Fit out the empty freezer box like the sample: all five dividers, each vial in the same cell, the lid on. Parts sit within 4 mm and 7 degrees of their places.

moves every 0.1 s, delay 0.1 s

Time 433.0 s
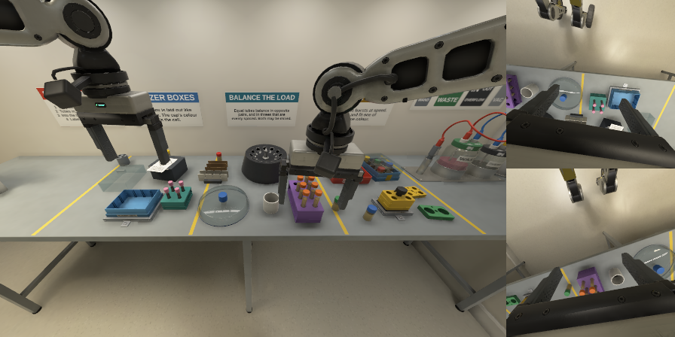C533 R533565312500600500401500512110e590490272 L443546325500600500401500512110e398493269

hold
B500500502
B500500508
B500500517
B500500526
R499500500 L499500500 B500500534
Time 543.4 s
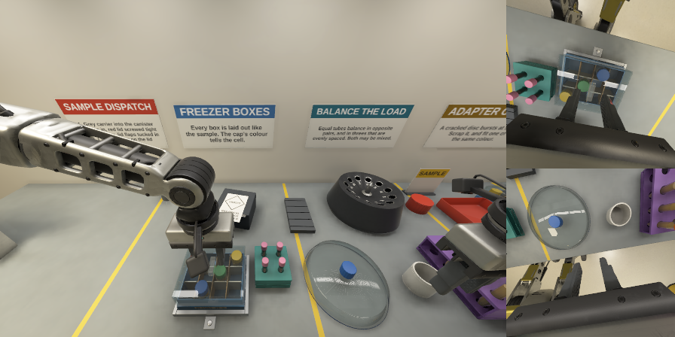C533 R583579280500600500600500505034e633528228 L480593298500600499400500499037e411516297

L504460485500500500509
L504468487
L502478491
L501489495
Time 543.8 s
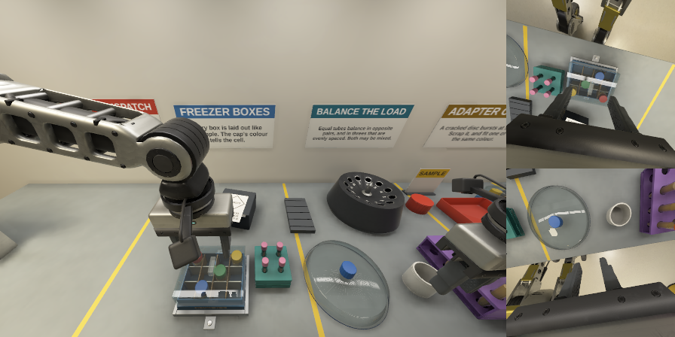C533 R583579280500600500600500505034e633528228 L482577293500600500400500499066e411509294

L501495498
hold
hold
hold
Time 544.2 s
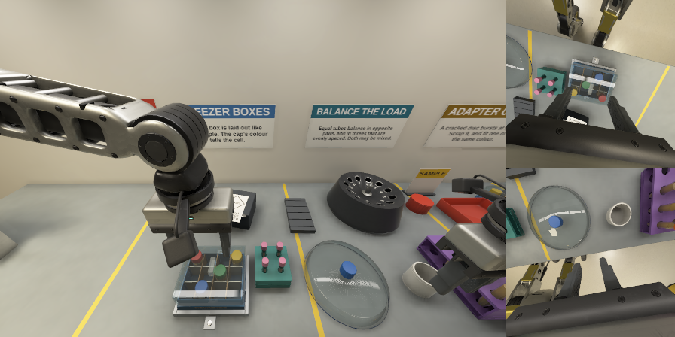C533 R583579280500600500600500505034e633528228 L482574292500600500400500499066e411507293

hold
hold
hold
hold
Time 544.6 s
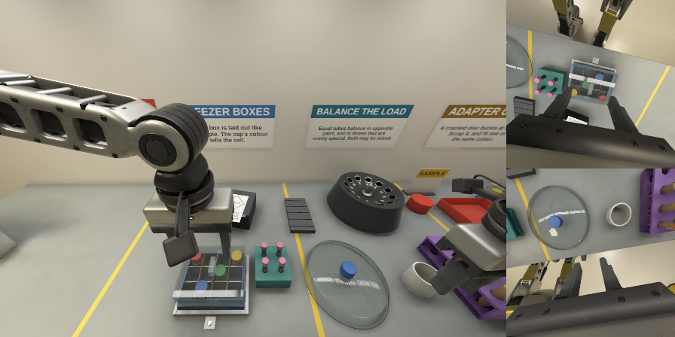C533 R583579280500600500600500505034e633528228 L482574292500600499400500499066e411507293

hold
hold
hold
hold
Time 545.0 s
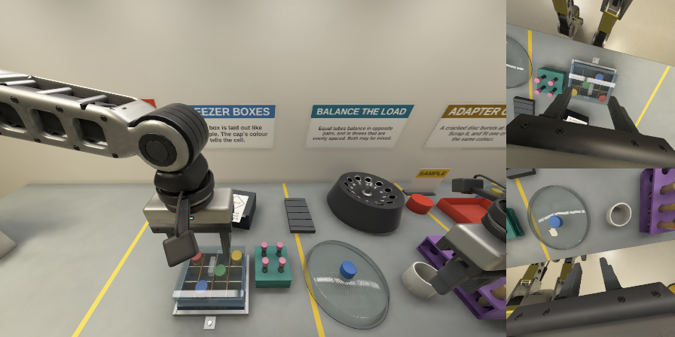C533 R583579280500600500600500505034e633528228 L482574292500600499400500499066e411507293

done
